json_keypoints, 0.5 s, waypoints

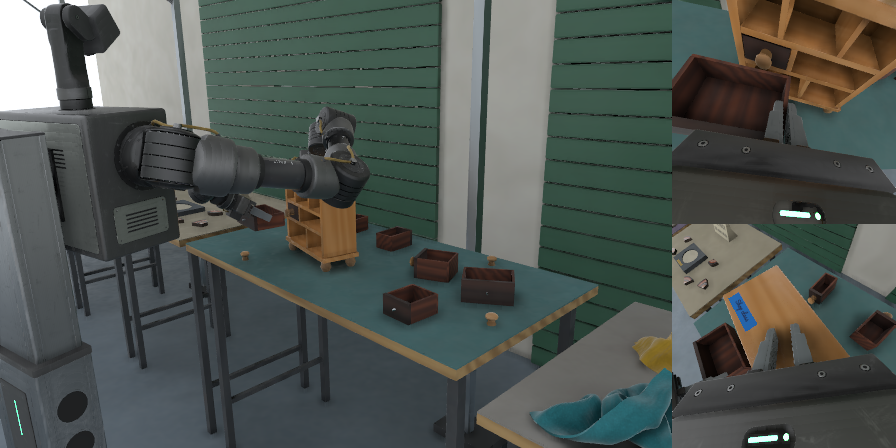R 718 -85 257, 57 54 -62, 69 -72 0, 20. L 582 8 150, 78 -32 -54, -38 -93 0, 5. Base. Camera -574 -1095 574, 78 57 -27, 58 -81 -3
{"right": {"points": [649.9, -149.7, 332.0, 704.3, -70.7, 257.2, 731.7, -99.5, 257.3]}, "left": {"points": [488.7, 46.7, 215.7, 577.0, -3.4, 150.5, 586.7, 20.1, 150.5]}, "base": [0.0, 0.0, 0.000]}

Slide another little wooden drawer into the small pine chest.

{"right": {"points": [653.1, -150.2, 322.7, 705.1, -71.6, 245.8, 732.8, -100.2, 245.6]}, "left": {"points": [453.9, -66.9, 220.6, 540.2, -119.9, 155.5, 548.9, -101.9, 155.4]}, "base": [0.1, 0.0, 0.000]}
